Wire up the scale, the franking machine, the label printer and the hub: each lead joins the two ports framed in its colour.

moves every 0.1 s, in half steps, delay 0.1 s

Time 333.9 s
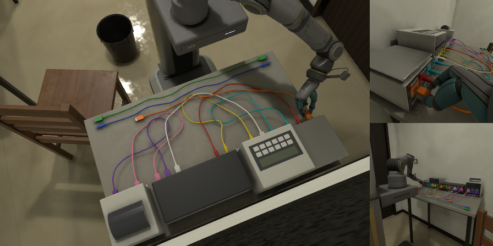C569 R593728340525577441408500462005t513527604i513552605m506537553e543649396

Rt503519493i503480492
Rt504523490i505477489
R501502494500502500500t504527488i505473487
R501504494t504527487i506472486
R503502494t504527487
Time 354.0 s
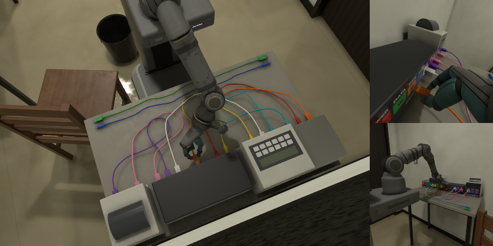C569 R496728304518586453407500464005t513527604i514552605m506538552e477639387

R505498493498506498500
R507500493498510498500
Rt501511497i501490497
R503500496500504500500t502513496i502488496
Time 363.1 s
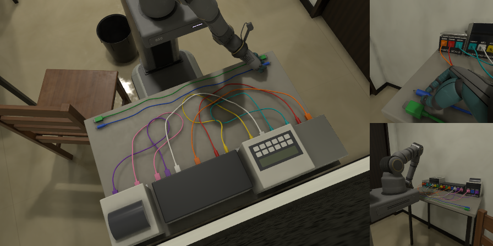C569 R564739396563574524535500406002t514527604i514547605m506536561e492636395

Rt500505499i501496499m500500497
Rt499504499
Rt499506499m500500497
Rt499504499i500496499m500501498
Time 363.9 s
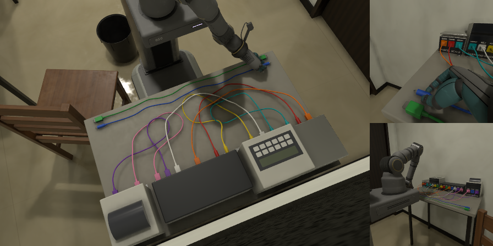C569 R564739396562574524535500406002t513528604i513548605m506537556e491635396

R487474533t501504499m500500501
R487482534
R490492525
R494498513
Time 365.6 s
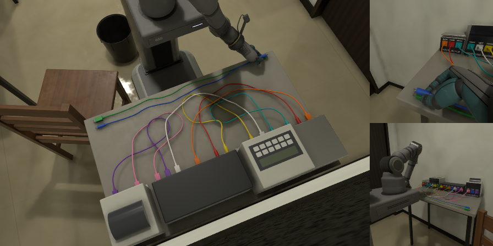C569 R561737403563574523535500406002t514528605i514548606m506537557e493634397

R503482480500508500500t500512496i502489496
R507466465500514500500t501520492i503482492m500500499
R509450453500520500500t501515495i502486495m500500497
R512434433500528500500t501508498i501491497
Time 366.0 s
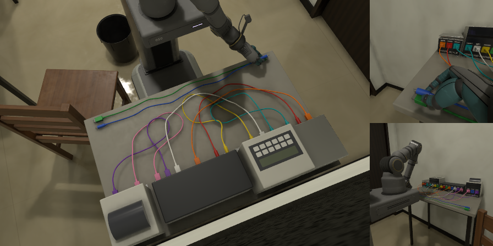C569 R562735400564574521531500405001t514529604i514548605m506537557e492632398

R514424419498536500500i501491497m500500498
R509424408498542500500m500501498
R503430406500544502500t501509497
R498440405500546502500
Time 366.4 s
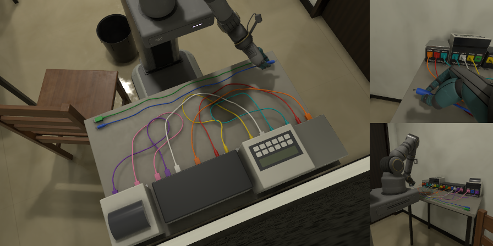C569 R564721384567574505509499400002t514528604i513548606m506538554e488620407

R495448406500546500500
R493452406500546500500t501510497i502490496
R491454406500546500500t500509497i501491497
R489454406500546502500
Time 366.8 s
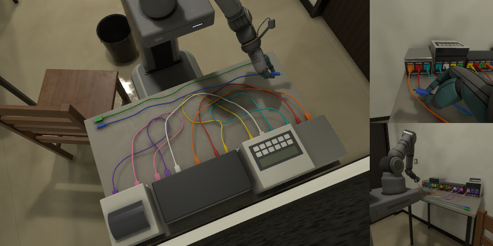C569 R564712367565575487481500402002t514529604i514548605m506538553e488618411

R489456408500546502500
R485458409500546502500
R481458408500546500500
R468460411500546500500
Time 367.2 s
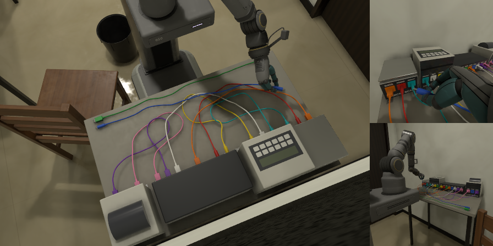C569 R562705352559575472458499409002t513529604i513548606m506538553e490618411

R452466412500546500500
R431470415500544500500
R414476421500544500500
R399484429500540500500
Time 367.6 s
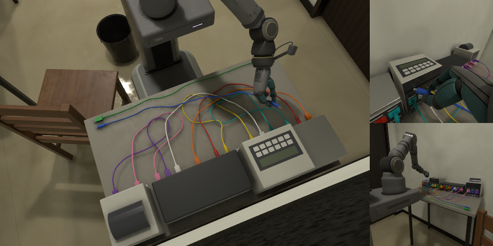C569 R552698334548576455432500427002t513529604i513548606m506538553e489621407

R389490440502536500500e470496486
R384496447502532500500e466492487
R380502452500530502500
R381514457500528502500
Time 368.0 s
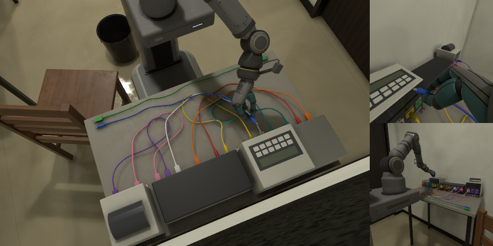C569 R533697323537576446417500444002t513529604i513548606m506538553e484620405

R380526461500526500500
R385542467500522500500
R387556472500518500500
R396570479500514500500
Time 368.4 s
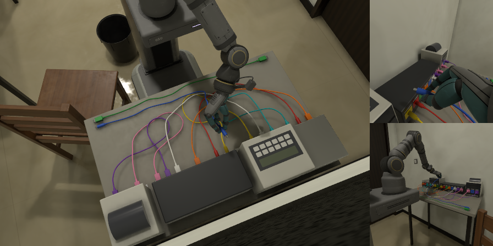C569 R514701317529576442410500455002t513529604i513548606m506538553e480620403

R402580482500512500500
R408586479500510500500
R415588474
R435578462502504500500
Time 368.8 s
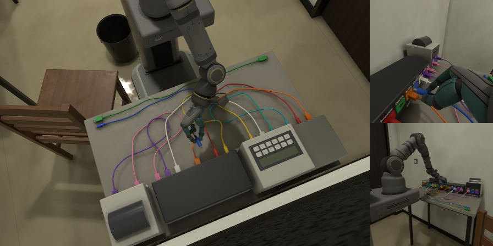C569 R494716312524576439407500463002t513529604i513548606m506538553e477626396

R460562454t501509497i502489496
R480542455500502500500t501511496i502487495
R491526464t502513495i503485494
R497512479t501512496i502488495
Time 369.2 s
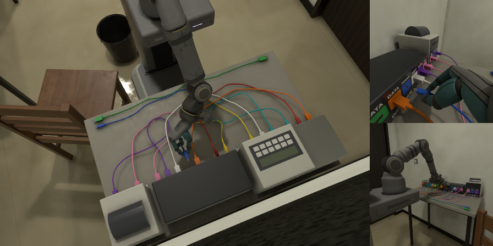C569 R487727305523576440406500465001t513529604i513548605m506538553e477635390

Rt501508498i501491497
hold
hold
hold
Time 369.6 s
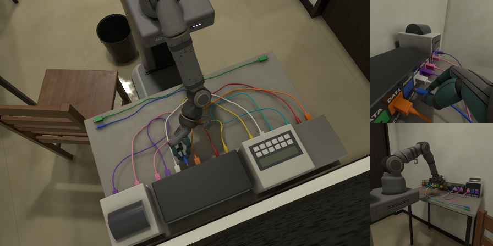C569 R487728303523576439406500465002t514529604i513548605m506538553e477636389

hold
hold
hold
R502498500
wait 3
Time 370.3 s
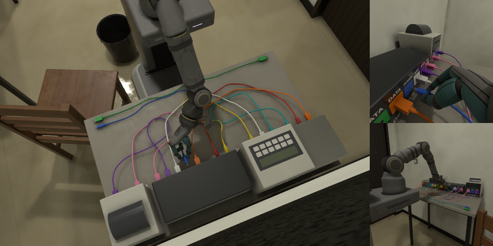C569 R487728303523576439406500465002t514529604i513548606m506538553e477636389

R498500500
R498502498
R499506494500502500500
R499508490
R500506488
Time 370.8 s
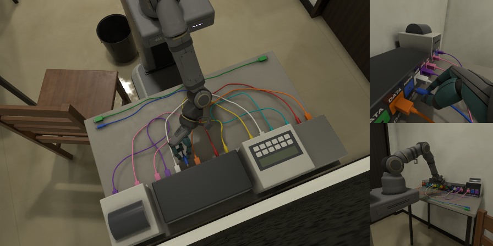C569 R487729302522576439406500466002t514529604i513548605m506538553e477637389

R502504488
R502502488
R503500490
R503498492500502500500
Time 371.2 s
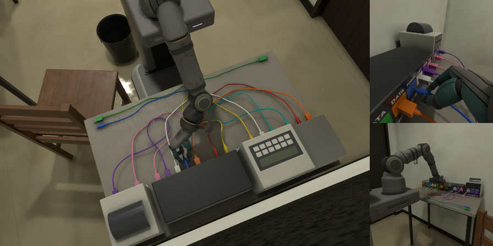C569 R488729300522576439406500466002t514529604i513548605m506538553e477639388

R503498492500506500500
R505500491500514500500
R507500493500514500500
R505500495500510500500t501511497i502489496
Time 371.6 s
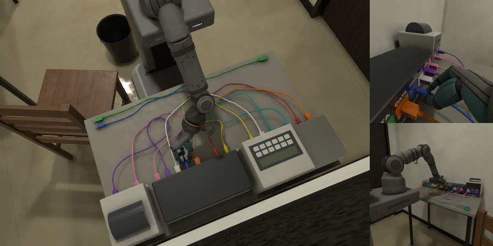C569 R488729299519576438404500470002t513529604i513548606m506538553e478640387

Rt502513496i502487495
Rt503515495i503485494
Rt503516494i503483493
Rt504518492i504481491
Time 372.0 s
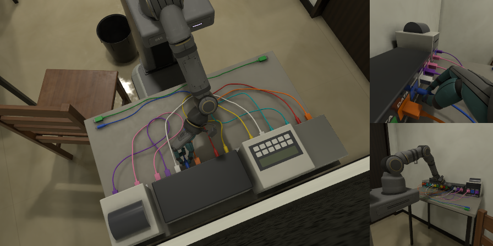C569 R488729299517576438404500473001t512530604i514548606m506538553e479641387

R499498494t504519492i504480490
R497494493i504480491
R495496491500502500500
R497504493
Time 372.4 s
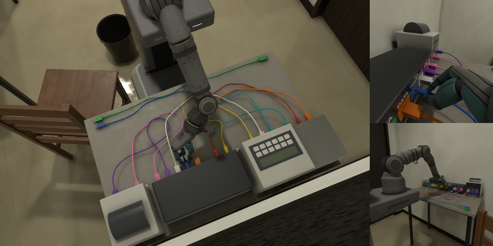C569 R488729299517576438404500473001t512530604i513548605m506538553e479641387

R501510494
R508508497500502500500
R510502499
R512494500
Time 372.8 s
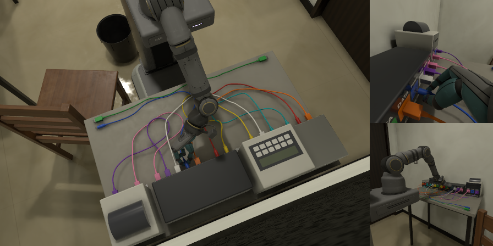C569 R489730299516577438403500475000t511530603i513548605m506538553e479642387

R508490497
R503486494500502500500
R497490492
R495498491
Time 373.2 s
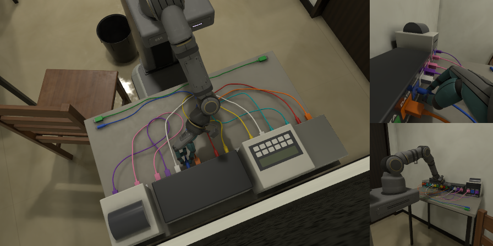C569 R489729299515577438403499476000t512530604i513548605m506538553e479642387

R497504492
hold
R503502494t506518493
hold
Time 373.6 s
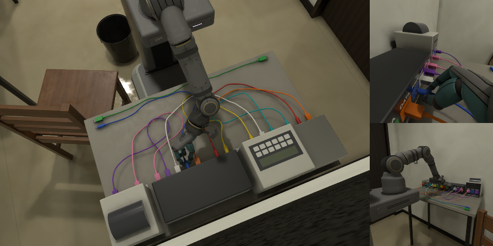C569 R489729299515577438403499476000t512530603i513548605m506538553e479642387

hold
hold
R503500494498502500500
R503500492500504500500
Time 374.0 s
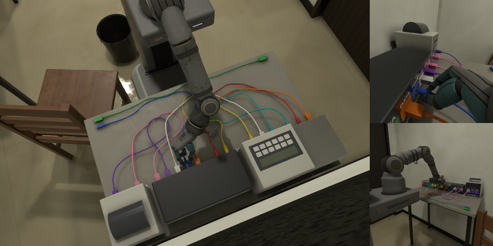C569 R489729299515577438403499476000t512530603i513548605m506538553e479642387

R503500490500504500500
R503500490500502498500t505514495i503484494
R499498494499498494500t502505499i501494499
R496498497499492490500t500499500i500501500
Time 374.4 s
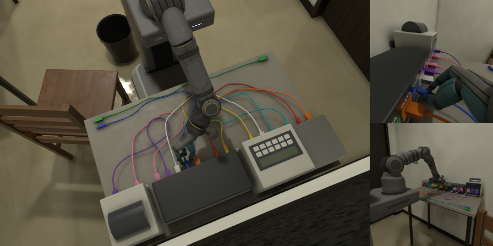C569 R489730298514577437402500478001t511530603i514549606m506538553e479643386

R494498499501492492500t501498500
Rt501498500i500501499
Rt501498500i500502500
Rt501495500i499506500m500500501
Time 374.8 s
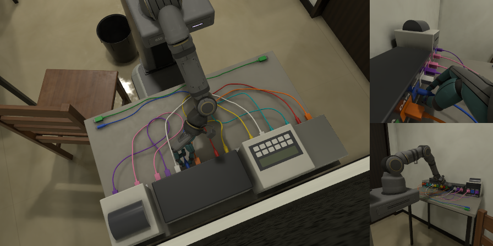C569 R489729298519576438403504475005t512527604i513551606m506538553e478641387

Rt501494500m500501503
Rt501496501m500499504
Rm499498506
R498500500500500498500i500502500m499499505
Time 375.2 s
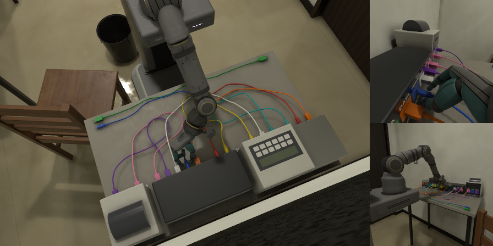C569 R489729298519576438403504475010t512523604i513555605m506537557e478641387

R493498505502494486500
R486496512506488475500i500502500m500500502
R481494520507484465500m500500502
R483494522507484465500
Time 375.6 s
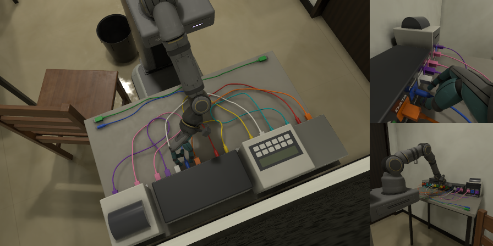C569 R487729300532574441406516470012t513522605i513557605m505537561e473636388

R488494516506488475500i500499500
Rm500500501
hold
hold
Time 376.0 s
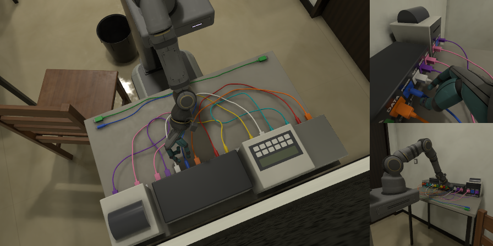C569 R486728302543572445410527465012t513522605i513556606m505537562e469633390

R504502503494500513500
R508504503488500529500
R512506504484500538500
R510506501484500538500
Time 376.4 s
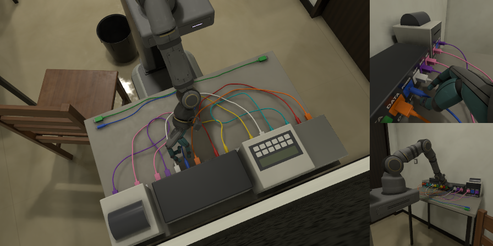C569 R487729303534574441408513464012t513522605i513556606m505537562e473634389

R506502499490500527500
R502500500494500515500
hold
R500500500
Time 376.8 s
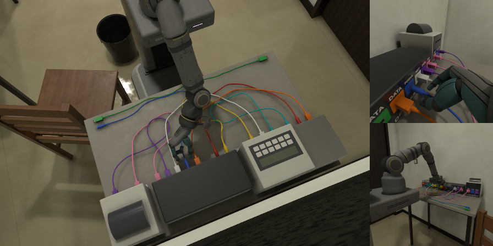C569 R487729303524574438407500464012t513522605i513556606m505537562e477637389

hold
hold
R498504498
R499506496t500504500i500496500
R499506496t500506500i500494500
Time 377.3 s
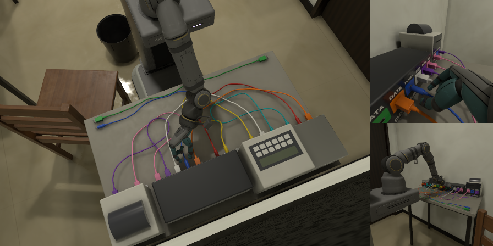C569 R487730302524574438407500464011t513523605i513555606m505537562e477637388

Rt500506500i500494500
Rt500506500i501494500
R500500500t500506500i501494500
Rt500506500i501494500
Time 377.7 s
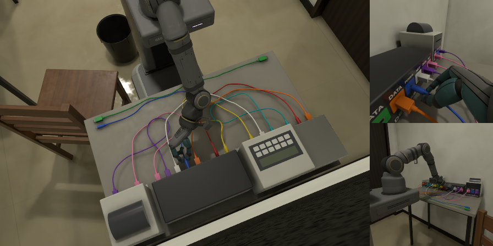C569 R487730302524574438407500464000t513530605i514548606m505537562e477638388

Rt500506499i501494499
Rt500504498
Rt501509497i502491497m500500498
Rt501513496i502487495m500500497
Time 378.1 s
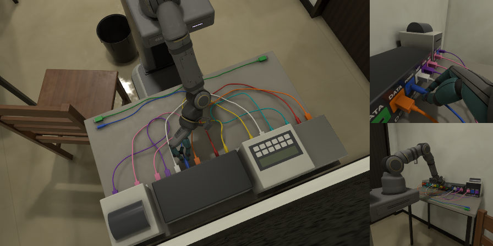C569 R487730302524574438407500464000t513532605i514546606m505537562e477638388

hold
Rm500500497
hold
R500494498m500500497
R500490498500502498500
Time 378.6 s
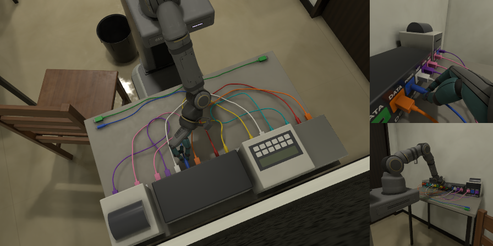C569 R487730302524574438407500464000t513533605i514546606m505537558e477638388

R503490494500504498500
R505494493500506500500t501513495i502486495m500500498
R508498489500506500500m500500498
R508498487500506500500m500500498
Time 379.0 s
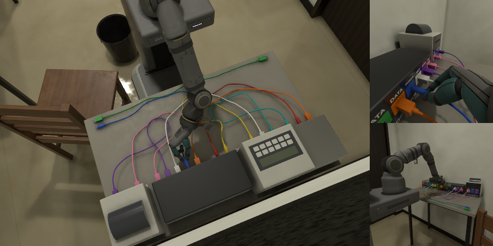C569 R488729302523574437406500467000t511534604i513546606m505537555e478638388

R510498485500506500500m500500498
R512500484500506500500
R513500482
R513500480
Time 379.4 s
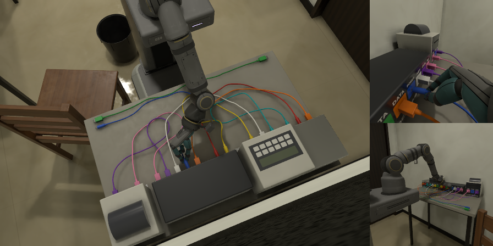C569 R488729301520575436404500470000t510535604i513547606m505537553e478639388

R508500483
R507498483498500500500
hold
hold
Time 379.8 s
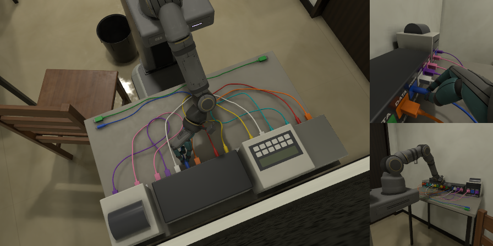C569 R488729300519575436404500471000t509535604i513548607m505537553e479640387

hold
R503500494498494498500t504509497i502486495m500501500
R497500504498492498500t504502499i501493497m500500502
R495496509500490500500t503495500i500501498m500499506
R492490513500492500500t502497500i500500499m500499508
